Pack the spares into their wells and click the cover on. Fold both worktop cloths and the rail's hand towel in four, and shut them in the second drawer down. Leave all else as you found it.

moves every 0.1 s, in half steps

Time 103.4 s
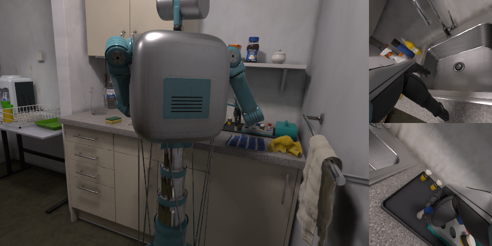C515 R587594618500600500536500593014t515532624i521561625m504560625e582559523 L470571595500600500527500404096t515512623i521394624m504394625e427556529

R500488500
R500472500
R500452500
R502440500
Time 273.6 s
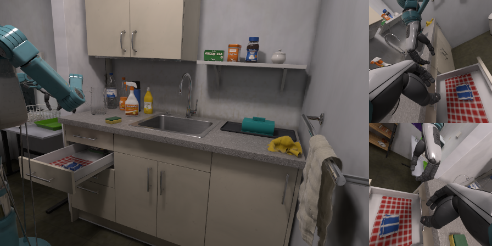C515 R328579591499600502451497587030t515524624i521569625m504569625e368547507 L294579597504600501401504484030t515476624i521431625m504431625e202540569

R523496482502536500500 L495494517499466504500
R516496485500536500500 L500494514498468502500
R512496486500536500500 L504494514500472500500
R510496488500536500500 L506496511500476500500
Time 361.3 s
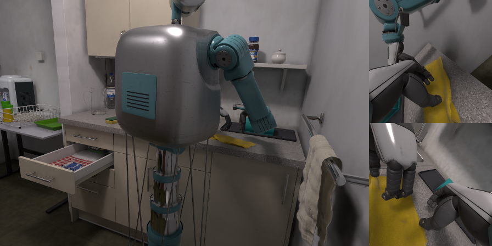C515 R583588565500600503508497600042t515518625i521575625m504575625e575553468 L552588563503600500408503540042t515482625i522425625m504425625e458532584

R488502504500464500500 L509502491500510500500e514492502
R488502502500464502500 L507502493502508500500
R490504502500464502500 L507502495502508500500
R490502502500464502500 L507502493500508500500
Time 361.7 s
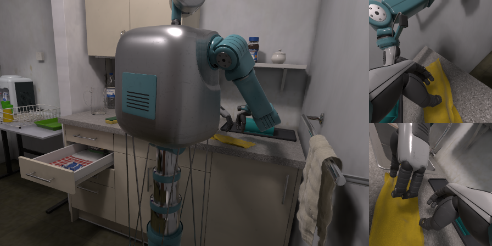C515 R581588565498600503485496599042t515518625i521575625m504575625e579550470 L553589561503600500411503545042t515482625i522425625m504425625e461531584

R488502502498464500500 L507500493500508500500
R488502502498464500500 L507500493500508500500
R490502504500464502500 L507502495500508500500
R490504504500464502500 L509502492500508500500
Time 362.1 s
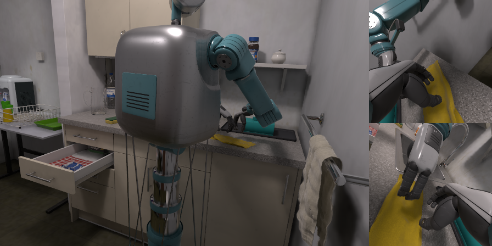C515 R578589566497600502459497591042t515518625i521575625m504575625e581546474 L555589560503600500414503550042t515482625i522425625m504425625e464531583

R488504504500464500500 L509500492500508500500
R488504504500464500500 L511502490500512500500
R488504502500464502500 L514506488502516498500
R490516504500468502500 L521520482502520498500
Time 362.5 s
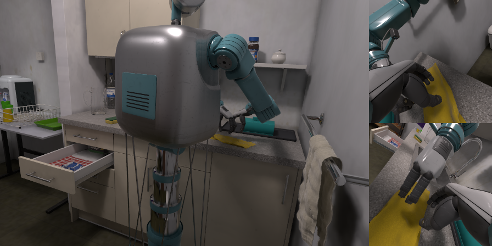C515 R576590566496600502434496575042t515518625i521575625m504575625e581543480 L558590557504600500420503559042t515482625i522425625m504425625e468531581

R490536504500474500500 L523538478502522500500
R490544504498482500500 L519546481500518500500
R493538505500490500500 L510540488
R497526505 L506526497
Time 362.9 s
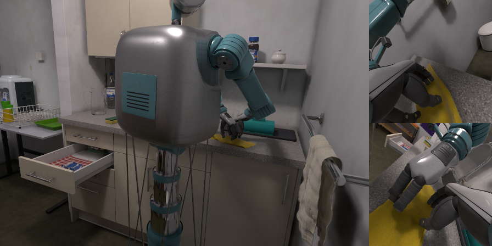C515 R574598567495600501426496567042t515518625i521575625m504575625e578542485 L561598554504600500426503567042t515482625i522425625m504425625e474534575

L502512500
hold
hold
hold
R500506498 L498504500
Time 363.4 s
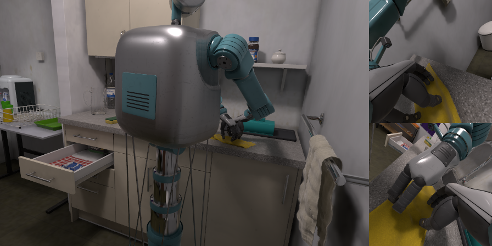C515 R574599567495600501426496567042t515518625i521575625m504575625e578542486 L562599554504600500426503567042t515482625i522425625m504425625e475535574

R500512498498502498500 L498510500
R500514498 L498512498
R498512498 L500510498
hold
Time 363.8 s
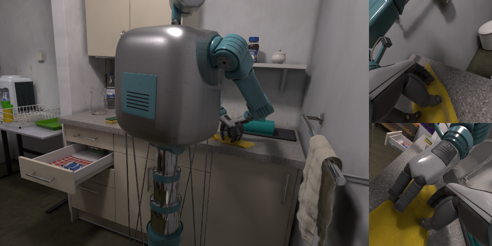C515 R574602567496600500427497568042t515518625i521575625m504575625e577543486 L561602554504600500426503567042t515482625i522425625m504425625e475536573

L500502500
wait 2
R500502500 L500502500
R500504500 L500504500
R500506500 L500506500
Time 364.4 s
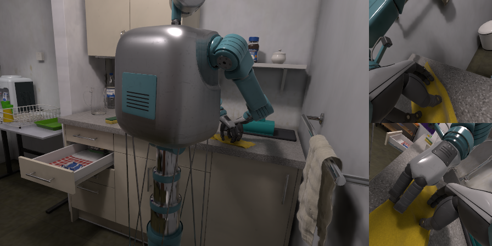C515 R573602567496600500427497568042t515518625i521575625m504575625e577543486 L561602554504600500426503567042t515482625i522425625m504425625e475536573

R500506500 L500506500
R500508500 L500506500
L500508500
hold
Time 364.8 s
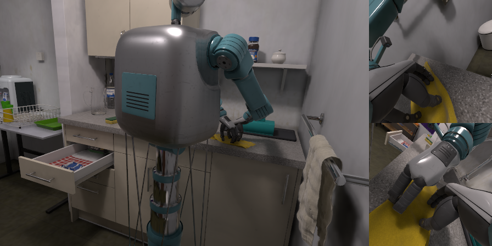C515 R573603567496600500427497568042t515518624i521575625m504575625e577543486 L561603554504600500426503567042t515482625i521425625m504425625e475536573

L500508500
Li499500500
Rt499501500m499501500
L500508502500502500500
hold
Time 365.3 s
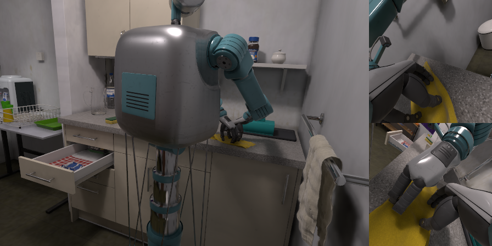C515 R573603567497600500427498568042t515518624i521575625m504575625e577543486 L561603554504600501426502568042t515482624i521425625m504425625e476536572

hold
L498508500
hold
Li501500500
Rt500506500i500495500m501495500 Lt500494500i501504500m500504500
Rt500505500 Lt500495500
Rt500505500m500495500 Lt500495500i500504500m500504500
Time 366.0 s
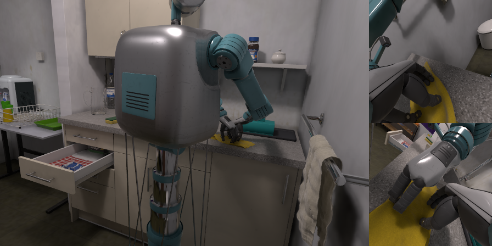C515 R573603567497600500427498568036t515520625i521571625m504572625e577543486 L561603554504600501426502568037t515480625i521427625m504428625e476536573

Rt500505500i500495500m500495500 L500508500498500500500t500495500i500504500m500504500
Rm500495500 Lt500495500i500504500m500504500
Rt500505500i500495500m500495500 Lt500495500i500504500m500504500
Rt500505500i500495500m500495500 Lt501495500i500504500m500504500
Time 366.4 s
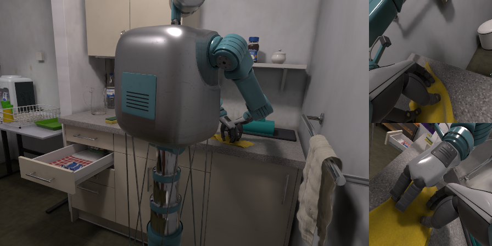C515 R574603567497600500427498568028t516523625i521566625m504566625e577543486 L561603554504600500426502567029t514477625i521432625m504433625e476536572

Rt500506500i500495500m500495500 L498506500t501494500i500504500m500504500
Rt500506500i500495500m500495500 Lt501494500i500504500m500504500
Rt500506500i500495500m500495500 L500508500t501494500i500505500m500504500
Rt499506500i500495500m500495500 Lt500494500i500505500m500504500
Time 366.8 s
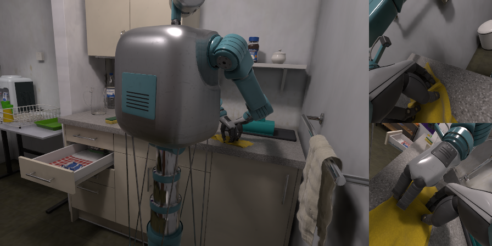C515 R574603567497600500427498568016t516529625i521560625m504560625e577543486 L561603554504600500426503567019t515471625i521437625m504438625e476536572

Rt499506500i500495500m500495500 Lt500494500i500505500m500504500
Rt500506500i500495500m500495500 Lt500494500i500505500m500504500
Rt500507500i500494500m500495500 Lt501494500i500505500m500505500
Rt500507500i500494500m500495500 Lt501494500i500505500m500505500
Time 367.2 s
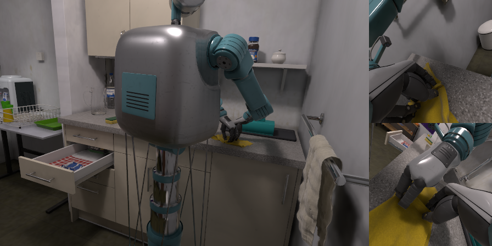C515 R573602567496600500427497568005t515534625i521554626m504555626e577543486 L562603554504600500426503567008t514466625i521442626m504442625e476536572

Rt500503499i500493499m500494500 Lt501493499i500506500m500505500
R502508498i500493498m500494499 Lt501497499i500506500m500505500
R502508498t500510497i500495498m500498498 Li500508499m500506500
Rt501519495i499492497m500497498 Li500508498m500506499
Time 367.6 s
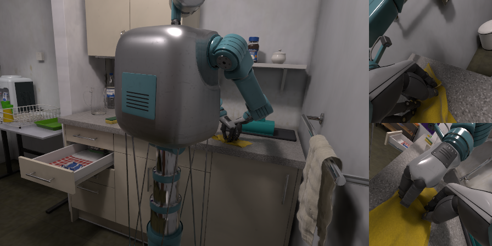C515 R573602567496600500426497568002t516533626i521550625m504550626e577543486 L562603554504600500426503567003t514464625i522446627m504446626e476536572

Rt502527491i498488494m501495496 Li499504499
Rt502528489i498486493m501493496 L496508501t501488497i499507498m500504498
R502508500 Lt502480493i498512495m501506496
Rt502526490i499484493 Lt503474490i498516493m501508495
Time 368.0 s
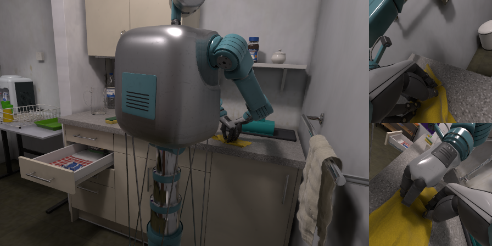C515 R573603567496600500427497568000t516537625i521552626m505552625e577543486 L562603554504600500426503567001t514465625i522450626m504448626e476536572

L498510500
hold
R502508498i493487494
hold
hold
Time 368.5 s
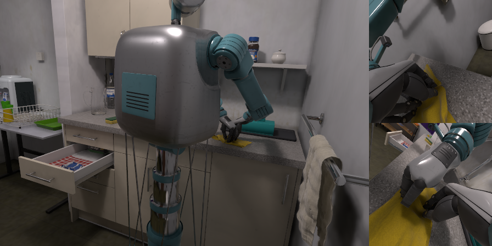C515 R573603567496600500427497568000t516538625i525550626m505552625e577543486 L562603554504600500426503567000t514464625i520450626m504448626e476536572

R502510500
Ri495486494 L498508500
R502508500
hold
hold
hold
L498510500
hold
hold
L498508500
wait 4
R504500499 L496502501
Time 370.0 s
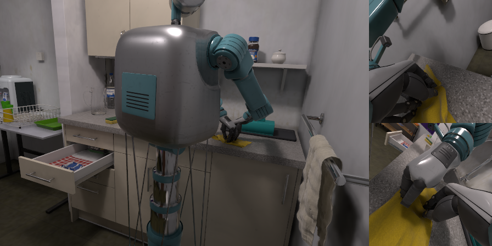C515 R573602567496600500427497568000t516538625i526550626m505552625e577543486 L562603554504600500426503567000t514464625i520450626m504448626e476536572

R504492497 L496492501
R504486499 L498484500
R502482500 L498480500t504476491
R504478499 L498478500
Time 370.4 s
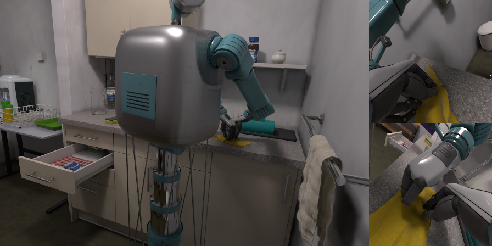C515 R573599567496600500427497568000t516538625i526550626m505552625e578543485 L561599554504600500426503568000t514464625i520450626m504447626e475535574

R504478499 L498478500
R504480501 L500480498
R504482501500498500500 L498484498
L498490500
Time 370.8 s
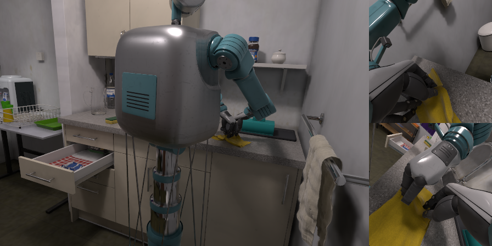C515 R574595567496600500426497567000t516538625i526550626m505552625e579542485 L561595554504600500426503568000t514464625i520450626m504447626e474534576

R502496500
hold
hold
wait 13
R502486502 L500488500
